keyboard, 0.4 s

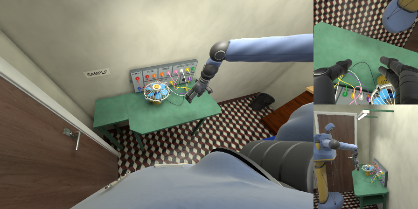R 283 604 525, -5 100 7, -87 0 -49, 75, tips 0 -50 177, 15 48 178, -15 48 178. Base. Head -12 53. Camera 853, 0 80 60, 100 0 0

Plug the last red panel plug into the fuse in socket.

> d54 r19 s1 i1 j1
